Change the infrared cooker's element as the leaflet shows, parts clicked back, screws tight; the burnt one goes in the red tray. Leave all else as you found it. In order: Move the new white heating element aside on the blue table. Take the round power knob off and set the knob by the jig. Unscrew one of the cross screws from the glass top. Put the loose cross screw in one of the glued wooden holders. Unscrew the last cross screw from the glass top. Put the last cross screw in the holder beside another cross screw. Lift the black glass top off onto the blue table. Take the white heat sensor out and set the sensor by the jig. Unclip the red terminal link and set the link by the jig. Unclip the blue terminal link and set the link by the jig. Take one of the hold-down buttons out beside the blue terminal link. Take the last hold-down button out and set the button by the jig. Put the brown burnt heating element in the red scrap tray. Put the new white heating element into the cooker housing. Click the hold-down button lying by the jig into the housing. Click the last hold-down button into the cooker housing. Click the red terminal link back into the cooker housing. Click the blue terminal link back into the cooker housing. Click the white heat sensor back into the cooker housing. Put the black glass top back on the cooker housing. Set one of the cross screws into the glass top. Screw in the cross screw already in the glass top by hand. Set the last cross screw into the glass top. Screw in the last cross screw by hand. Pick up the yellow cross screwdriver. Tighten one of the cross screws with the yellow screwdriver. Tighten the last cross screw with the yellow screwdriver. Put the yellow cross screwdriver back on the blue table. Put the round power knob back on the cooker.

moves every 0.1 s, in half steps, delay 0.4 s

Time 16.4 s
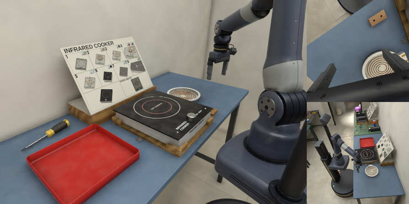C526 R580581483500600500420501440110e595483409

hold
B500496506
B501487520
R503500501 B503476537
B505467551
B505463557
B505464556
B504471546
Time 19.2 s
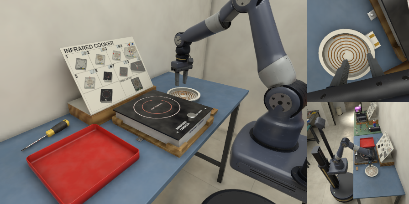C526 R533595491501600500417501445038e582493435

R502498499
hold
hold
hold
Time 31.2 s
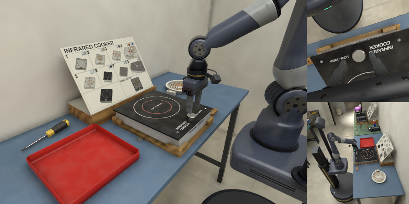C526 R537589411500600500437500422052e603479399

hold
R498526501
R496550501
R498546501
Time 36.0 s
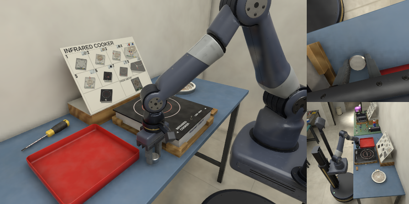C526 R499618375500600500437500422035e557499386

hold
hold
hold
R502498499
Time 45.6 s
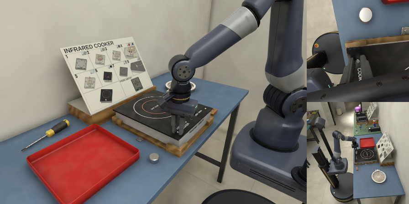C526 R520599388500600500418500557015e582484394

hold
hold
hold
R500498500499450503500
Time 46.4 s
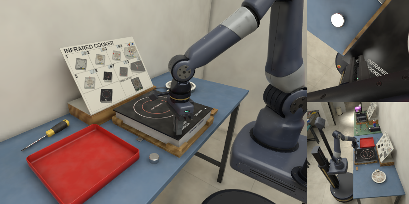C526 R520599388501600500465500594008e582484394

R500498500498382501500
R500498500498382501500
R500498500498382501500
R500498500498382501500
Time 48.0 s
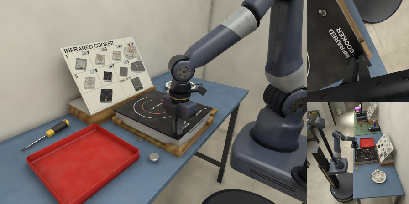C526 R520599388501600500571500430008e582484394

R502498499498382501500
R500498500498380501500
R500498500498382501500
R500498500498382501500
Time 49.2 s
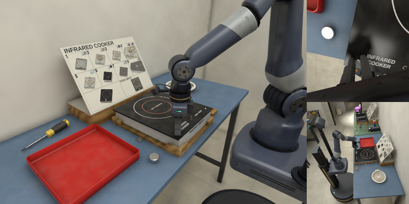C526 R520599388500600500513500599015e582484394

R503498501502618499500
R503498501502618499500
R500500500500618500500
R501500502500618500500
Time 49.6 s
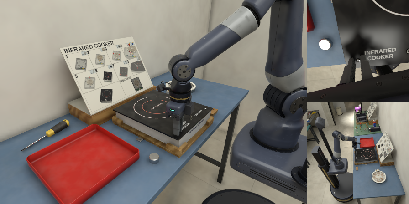C526 R520599388500600500558500582015e582484394

R503498501500618500500
R503498501500618500500
R503500501500620500500
R501500502502620499500
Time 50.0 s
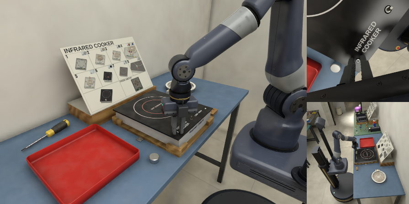C526 R520599388500600500600500506015e582484394

R501498502502618499500
R502498499500618500500
R502500499500618500500
R503500501500618500500
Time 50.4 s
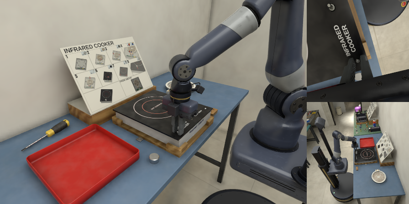C526 R520599388500600500567500425015e583484394

R501498502500618500500
R501498502500618500500
R501500502500618500500
R503500501500618500500
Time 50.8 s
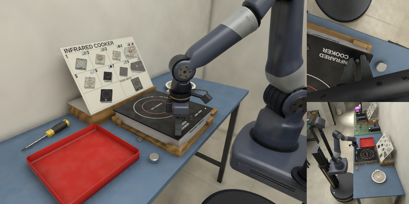C526 R520599388500600500483500401015e582484394

R503498501500620500500
R503498501500618500500
R500498500500618500500
R500500500500618500500
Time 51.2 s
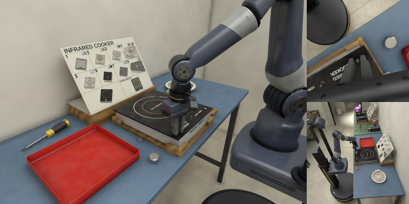C526 R520599388500600500413500452015e582484394

R503500501502616499500
R503500501502618499500
R501498502500610500485
R501498502500568500500
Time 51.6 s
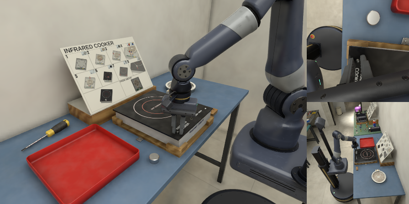C526 R520599388500600500408500538015e582484394

R503498501500524500500
hold
hold
hold
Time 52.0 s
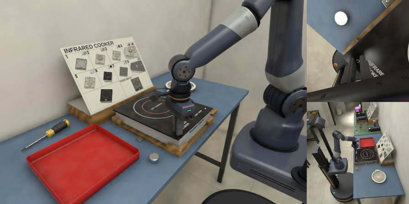C526 R520599388500600500465500594009e582484394

R503498501500450500500
R503498501501400502500
R503498501501382502500
R503498501500382500500
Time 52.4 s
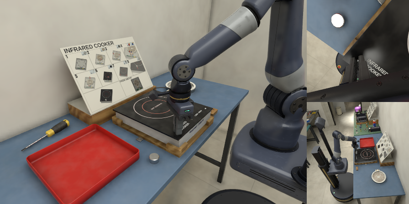C526 R520599388500600500469500595008e582484394

R501498502498384501500
R501498502498382501500
R501498502500382500500
R501498502500382500500
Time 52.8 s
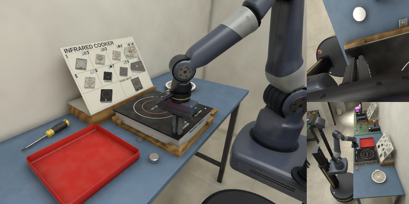C526 R520599388500600501415499552008e583484394

R501498502500382500500
R501498502500382500500
R500498500498382501500
R500498500498382501500
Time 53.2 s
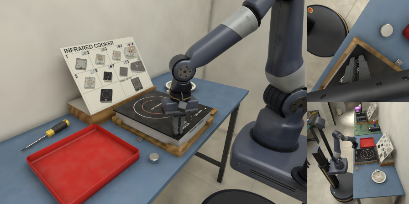C526 R520599388500600500406500466008e583484394

R500498500498380501500
R500498500498380501500
R500498500498382501500
R500498500499384503500
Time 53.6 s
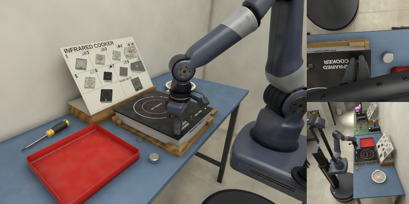C526 R520599388500600500467500406008e582484394

R500498500499380503500
R500498500498380501500
R500498500498382501500
R500498500498382501500
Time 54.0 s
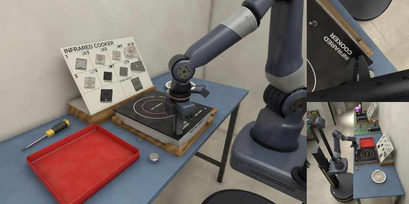C526 R520599388501600500553500415008e582484394

R502498499498382501500
R502498499499380503500
R502498499499382503500
R502498499500384500500
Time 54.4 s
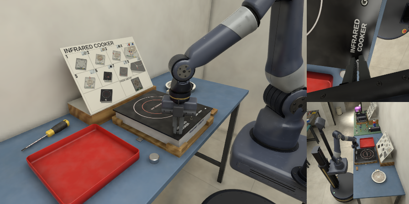C526 R520599388501600500599499489008e582484394

R502498499500382500500
R502498499498388501510
R502498499498432501507
R503500501500476500500
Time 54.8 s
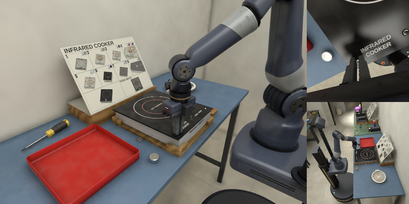C526 R520599388500600500571500571008e582484394

hold
R501500502500508500500
R501498502500550500500
R503498501500594500500
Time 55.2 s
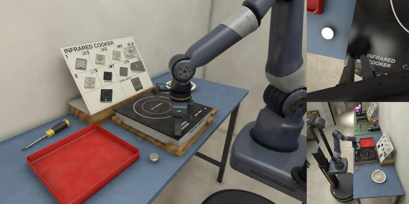C526 R520599388500600500514500599015e583484394

R503498501500614500500
R501500502500620500500
R501500502500620500500
R503498501500618500500
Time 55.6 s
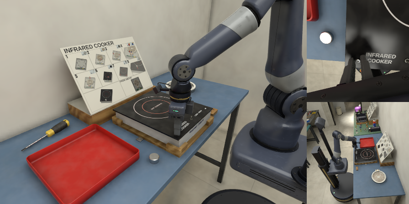C526 R520599388500600501538499592015e582484394

R503498501500618500500
R501500502502618499500
R501500502502618499500
R502498499500618500500
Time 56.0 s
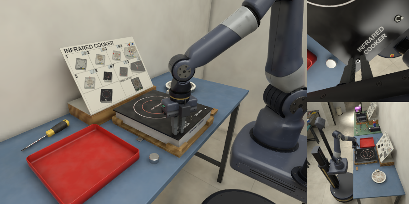C526 R520599388500600500596500528015e582484394

R502498499500618500500
R503500501500618500500
R501500502500618500500
R501498502500618500500
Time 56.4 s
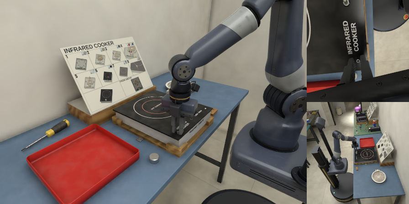C526 R520599388500600500582500442015e582484394

R503498501500618500500
R503498501500618500500
R500500500500618500500
R500500500500618500500
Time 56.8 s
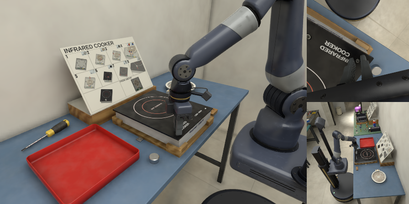C526 R520599388500600500506500400015e583484394

R503500501500618500500
R503498501500618500500
R501498502500618500500
R501498502500620500500
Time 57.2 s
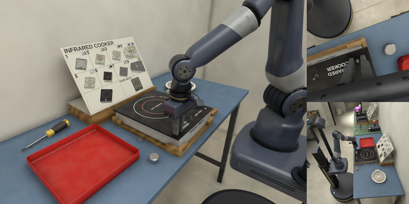C526 R520599388500600500426500433015e583484394

R503500501500618500500
R503500501500618500500
R503498501502618499500
R501498502502610499485
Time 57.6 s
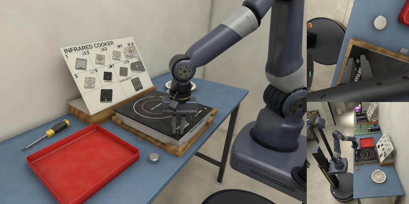C526 R520599388500600500401500516015e583484394

R500500500500570500500
hold
hold
hold
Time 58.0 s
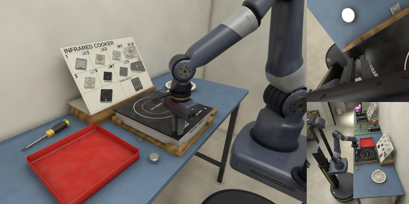C526 R520599388500600501450500587015e583484394

hold
R503498501500450500500
R503498501498400501500
R503498501498384501500
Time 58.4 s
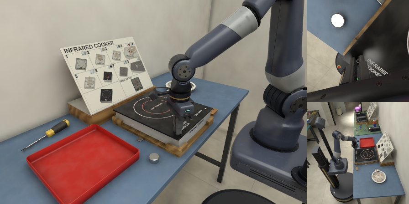C526 R520599388500600500469500595008e582484394

R503498501500382500500
R501498502500382500500
R501498502498382501500
R501498502498382501500
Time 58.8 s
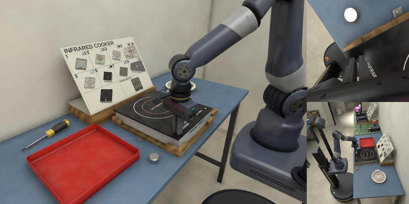C526 R520599388500600500428500570008e583484394

R501498502500382500500
R501498502500382500500
R501498502498382501500
R500498500498380501500
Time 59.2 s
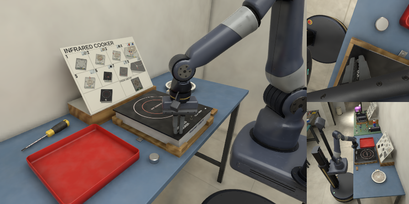C526 R520599388500600500401500488008e583484394

R500498500499382503500
R500498500499382503500
R500498500498382501500
R500498500500380500500
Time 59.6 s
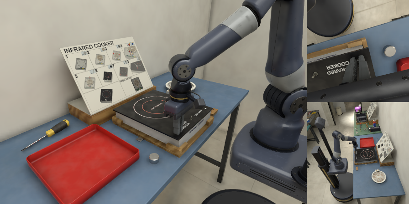C526 R520599388500600500447500415008e583484394

R500498500498380501500
R500498500498382501500
R500498500498382501500
R500498500498382501500
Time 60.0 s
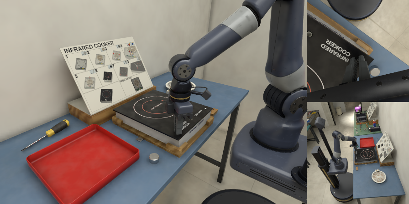C526 R520599388500600500534500406008e583484394

R500498500499382503500
R502498499499382503500
R502498499498380501500
R502498499498380501500
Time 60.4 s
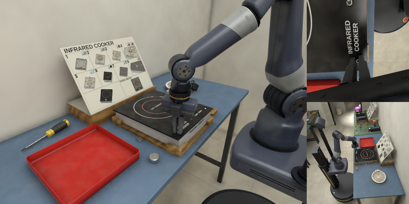C526 R520599388501600500595499467008e582484394

R502498499498382501500
R502498499498384501500
R502498499498390501510
R502498499498430501507
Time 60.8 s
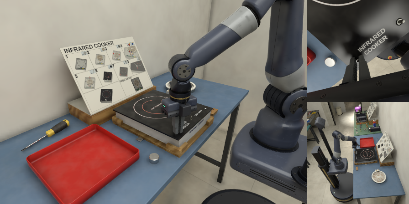C526 R520599388501600500584499554008e582484394

hold
R501500502500496500500
R501500502500508500500
R503500501500544500500
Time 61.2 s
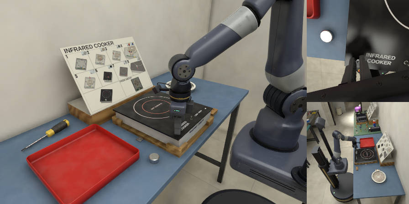C526 R520599388500600500518500598015e582484394

R503498501500584500500
R503498501500602500500
R501500502500606500500
R501500502502606499500
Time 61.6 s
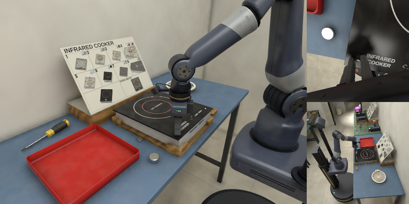C526 R520599388500600500520500598015e582484394

R503498501502604499500
R503498501500606500500
R503500501500606500500
R501500502500604500500
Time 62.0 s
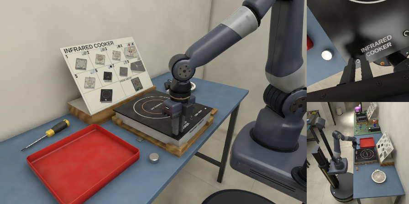C526 R520599388500600500582500557015e583484394

R500498500500604500500
R503498501500606500500
R503500501500606500500
R501500502500606500500
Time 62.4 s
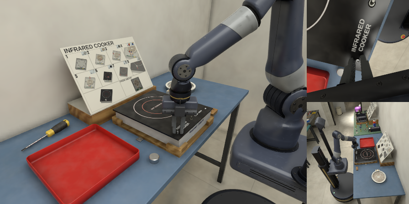C526 R520599388500600500598500481015e583484394

R501498502499604498500
R503498501499606498500
R503500501502606499500
R500500500502604499500
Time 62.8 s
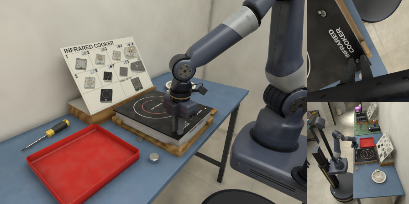C526 R520599388500600500555500416015e583484394

R500498500500598500485
R503498501500562500500
hold
hold
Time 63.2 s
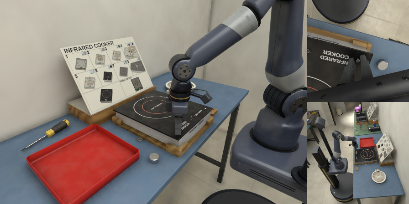C526 R520599388500600500478500402015e583484394

R502500499500492500500
R502500499498456501500
R502500499498416501500
R502500499498398501500
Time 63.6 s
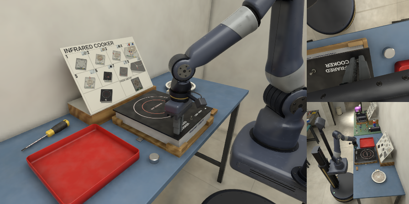C526 R520599388500600500444500417008e583484394

R502500499500394500500
R502500499500394500500
R503500501498394501500
R503500501498394501500
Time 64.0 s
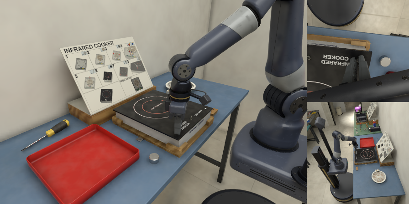C526 R520599388500600500483500401008e583484394

R503500501498394501500
R503500501500396500500
R503500501500396500500
R503500501500394500500
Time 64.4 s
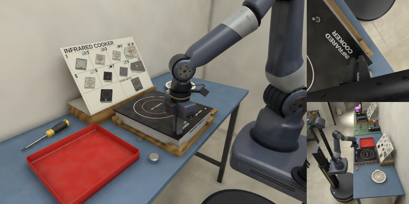C526 R520599388500600500559500419008e583484394

R501500502500394500500
R501500502500394500500
R501500502498394501500
R501500502498394501500
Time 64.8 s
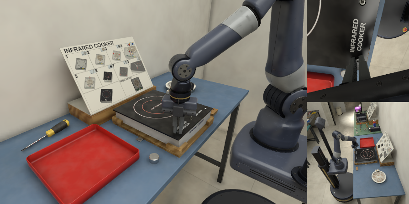C526 R520599388500600500599500486008e583484394

R501500502500396500500
R500500500500394500500
R502498499498402501500
R503498501499440503500
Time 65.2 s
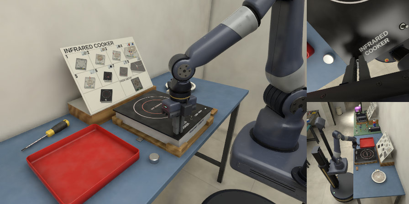C526 R520599388500600500579500561008e583484394

R501496502501480502500
R501494502500496500500
R500494500
hold
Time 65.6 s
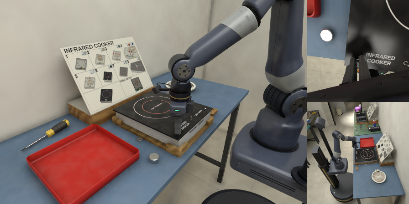C526 R520599388500600500518500598008e583484394

R503498501
hold
hold
R501490502
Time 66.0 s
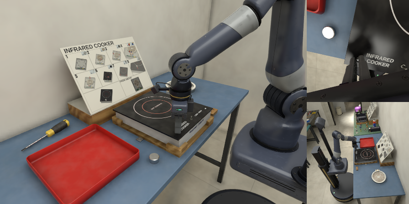C526 R520598388500600500514500599008e583484394

R504480505500508500500
R520470524500546500500
R538466547500586500500
R553478567500604500500
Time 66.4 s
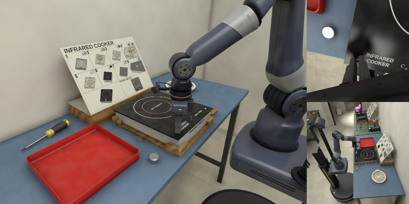C526 R520598388500600500514500599008e583483394

R562492581502608499500
R567498587501608497500
R569500587501606497500
R569500587502608499500
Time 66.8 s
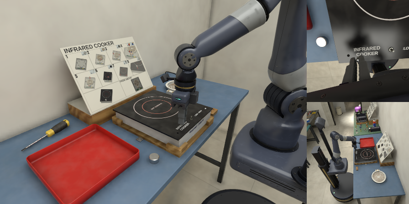C526 R525591395500600500555500584008e591481396

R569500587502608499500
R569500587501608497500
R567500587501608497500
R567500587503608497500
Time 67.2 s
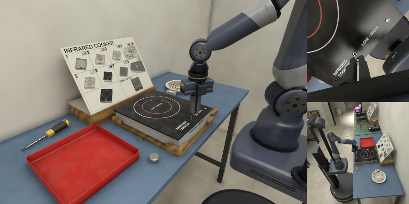C526 R540591413500600499598500518008e602479399

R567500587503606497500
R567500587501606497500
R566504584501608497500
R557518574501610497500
